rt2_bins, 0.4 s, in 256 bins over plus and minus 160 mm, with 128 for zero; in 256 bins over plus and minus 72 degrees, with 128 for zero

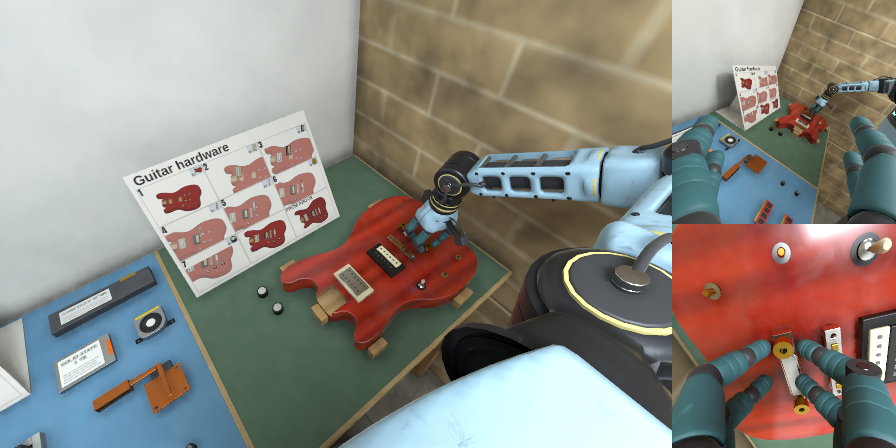R 350 -498 74, 12 -3 -99, 24 97 0, 22, tips 19 -19 131, 19 19 131, -19 19 131, -19 -19 131. L 352 362 359, 36 -92 -14, -85 -38 37, 112, tips 19 66 131, 19 -66 131, -19 -66 131, -19 66 131. Base. Head -38 49. Camera 113 -48 660, 52 -40 -75, -61 -79 0

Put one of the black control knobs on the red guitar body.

0 141 153 145 119 124 144 171 128 121 128 128 134 128 128 134 128 128 122 128 128 128 128 128 128 128 0 128 128 128 128 128 128 128 128 128 128 128 128 128 128 128 128 128
